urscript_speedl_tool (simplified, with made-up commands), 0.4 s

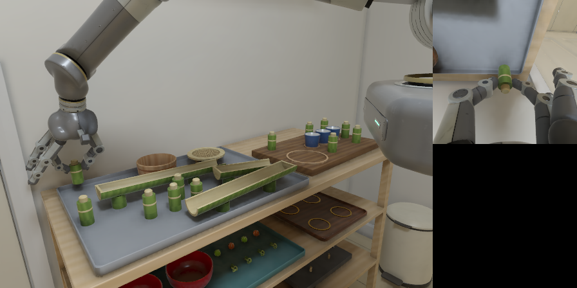R -399 268 749, -25 94 25, -80 -6 -59, 24, tips 0 -25 175, 30 104 173, 0 23 177, -30 102 173. Base. Camera 355, -1 29 96, 100 4 0

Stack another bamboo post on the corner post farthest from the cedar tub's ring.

speedl(in_tool([-0.053, -0.097, -0.189, 0.00, 0.00, 0.00]), a=5)
rq_move(239)
set_thumb([0.000, 0.000, 0.000])
set_index([0.000, -0.009, 0.005])
set_middle([0.000, 0.000, 0.000])
set_ring([0.000, -0.009, 0.004])
set_base([0.000, 0.000, 0.000])
